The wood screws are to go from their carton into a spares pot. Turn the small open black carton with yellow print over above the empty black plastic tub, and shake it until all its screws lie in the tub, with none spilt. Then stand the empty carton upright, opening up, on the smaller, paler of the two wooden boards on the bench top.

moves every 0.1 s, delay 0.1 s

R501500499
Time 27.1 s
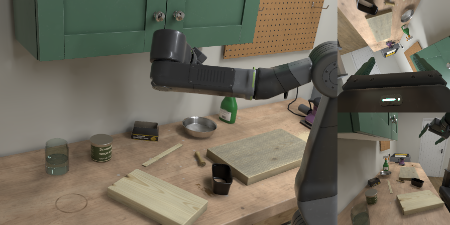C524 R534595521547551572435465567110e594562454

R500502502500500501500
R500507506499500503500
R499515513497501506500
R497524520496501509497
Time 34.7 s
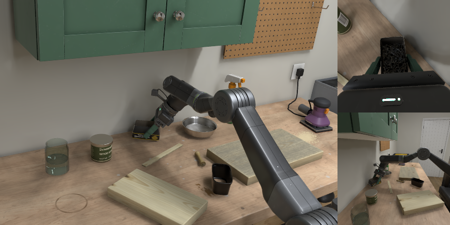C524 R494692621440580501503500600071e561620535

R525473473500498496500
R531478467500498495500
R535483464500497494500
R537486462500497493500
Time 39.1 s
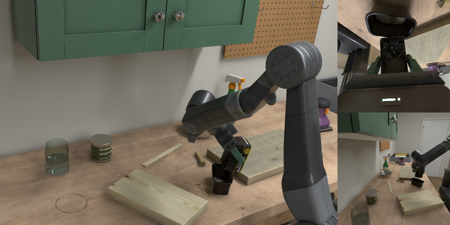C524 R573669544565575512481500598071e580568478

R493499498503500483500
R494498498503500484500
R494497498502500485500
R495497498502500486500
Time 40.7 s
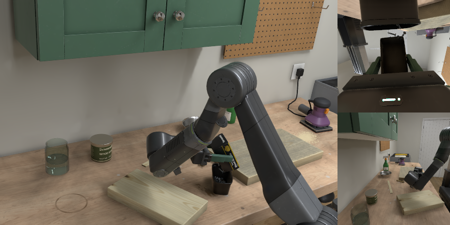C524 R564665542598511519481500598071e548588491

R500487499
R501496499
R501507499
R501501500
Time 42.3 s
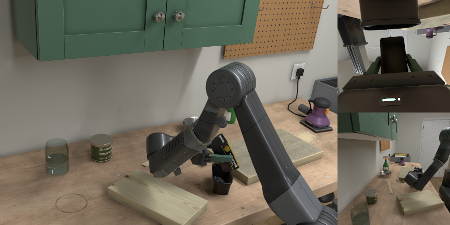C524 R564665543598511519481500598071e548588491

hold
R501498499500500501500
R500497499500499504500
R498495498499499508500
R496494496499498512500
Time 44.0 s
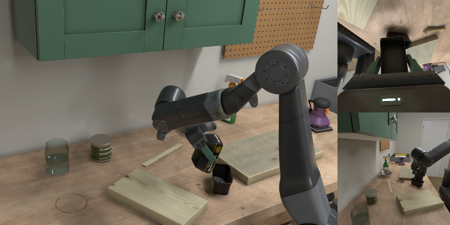C524 R545663532555582515479496598071e574568471

R482505490497501518500
R482505490497501518500
R481505490497501518500
R481504490497501518500
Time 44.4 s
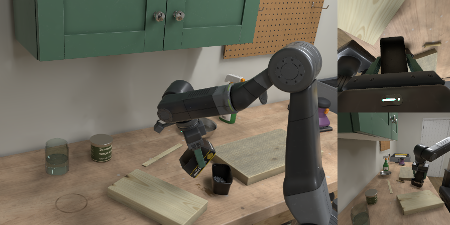C524 R538666528533594510481497598071e579566469

R481504490497501518500
R481504489498502518500
R480504489498502518500
R480503490497501518500
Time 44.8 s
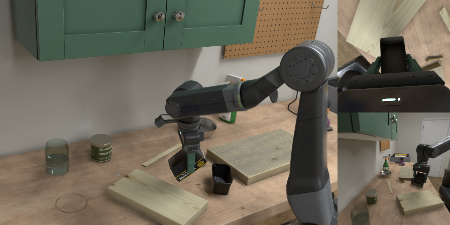C524 R528670523503600504485497599071e586564466

R480503490497502518500
R480504490498502518500
R480505489498502518500
R481506489498502518500
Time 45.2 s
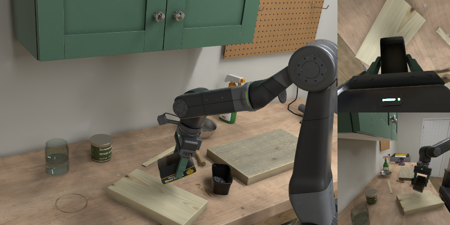C524 R519672518475597499488498599071e589563465

R481507490498503518500
R482509491498503518500
R486512492499503516500
R489514494499503513500
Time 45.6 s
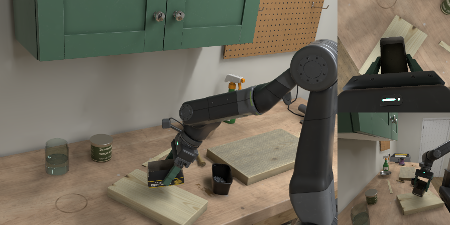C524 R511677514450587497493499600071e588564466

R493515495499502509500
R497516497500501505500
R500513498500500502500
R501510499
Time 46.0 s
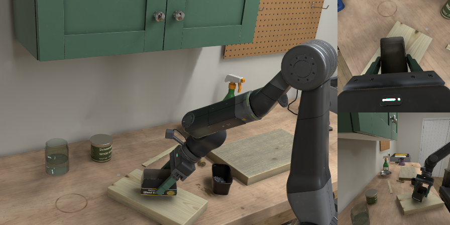C524 R508683513441580498496500600071e585565469

R501507499
R501504499
hold
hold
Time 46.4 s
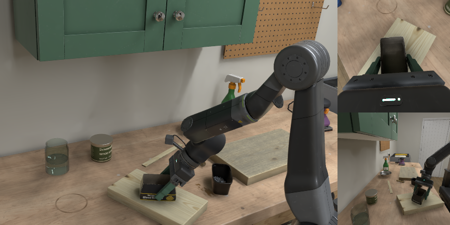C524 R508687513440580497495500600071e582566471

R501501499500500501523
hold
hold
hold
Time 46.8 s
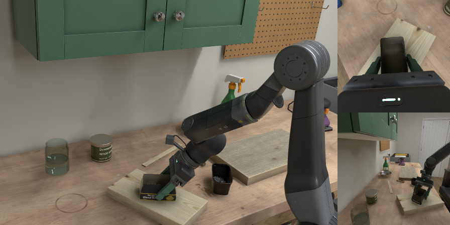C524 R508687513440580497495500600071e582566471

hold
R500500499
R501499499
R502496499
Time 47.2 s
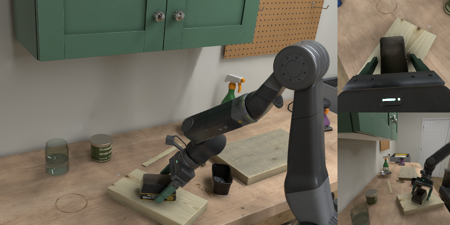C524 R508687513440580497495500600094e582566472

R505492499500500500504
R509486499
R512479499500500500505
R516471499
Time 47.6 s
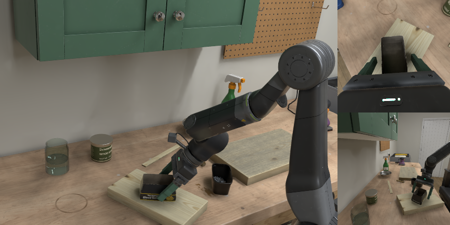C524 R511683513440580497495500600103e588564468

R519466499500500500505
R520466499
R517470500
R512478500
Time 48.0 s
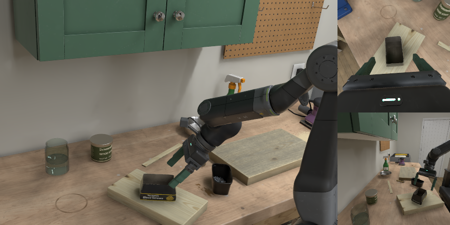C524 R519669513440580497495500600108e601561458

R508486499
R504494499
hold
hold
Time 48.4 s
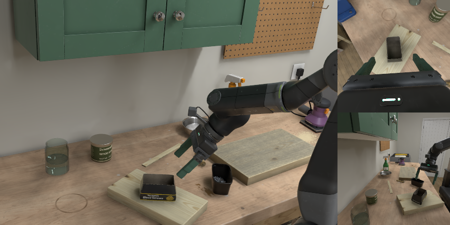C524 R522663513440580497495500600108e604561456

hold
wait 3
R499500499
hold
hold
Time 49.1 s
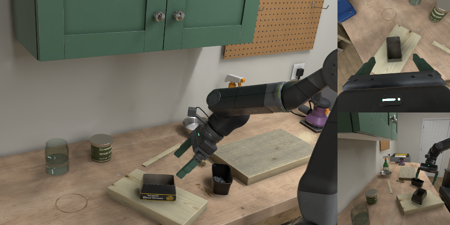C524 R521664513440580497495500600108e604561456

hold
hold
hold
hold
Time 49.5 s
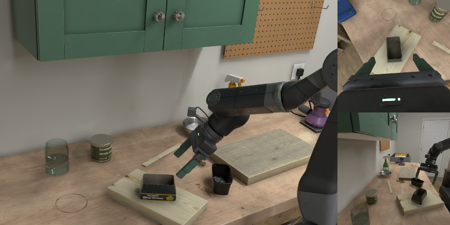C524 R521664513440580497495500600108e604561456

hold
hold
hold
hold
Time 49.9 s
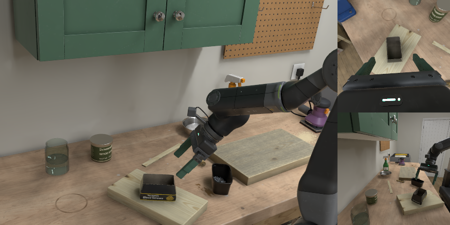C524 R521664513440580497495500600108e604561456

done
